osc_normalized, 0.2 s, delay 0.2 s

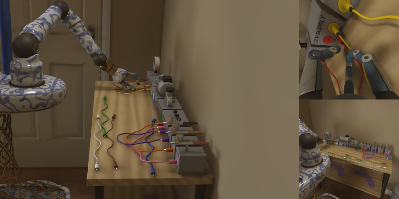R 584 307 15, 76 9 -65, -64 -8 -76, 14, tips 0 -32 146, 5 3 147, -6 3 147. Base. Camera 421 -1585 660, 13 93 -35, 99 -11 6

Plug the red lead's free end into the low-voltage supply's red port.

[0.000, 0.000, 0.000, 0.000, 0.000, 0.000, 0.83, 0.000, 0.000, 0.000, 0.016, 0.001, -0.003, 0.006, 0.008, -0.003, 0.000, 0.000, 0.000]
